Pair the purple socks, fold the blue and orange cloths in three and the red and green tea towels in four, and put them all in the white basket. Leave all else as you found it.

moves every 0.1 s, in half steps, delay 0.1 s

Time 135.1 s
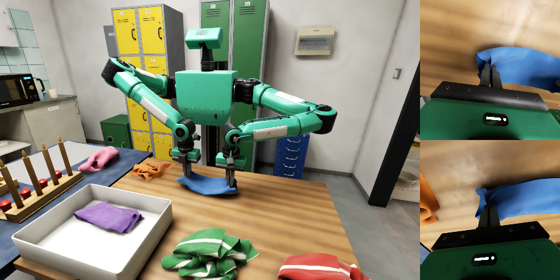C522 R474616437500600499595500470003e404509470 L519616422500600500405500530004e610552443

hold
hold
R501492503 L501492503
R499484502 L502484501e501488498
R497474501 L502474501
R496470502 L502466501
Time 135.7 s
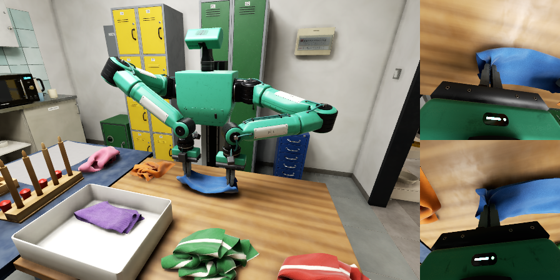C522 R474614437500600499595500470003e404508470 L520614422500600500405500530004e610550443

R494464501 L501462498
R491460499 L499458494
R488458496 L495460494
R485462494 L491460492
R478466490502498501500e488486511 L485464490500498500500
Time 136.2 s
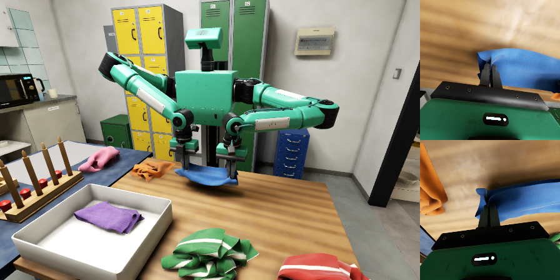C522 R472603436500600499595500470003e400503474 L519603420500600500405500530004e610546442

R474468485 L482466488
R473472483500498500500 L479470485
R468474483 L475474483499498497500
R466478482 L471478482
R468480480 L471482482
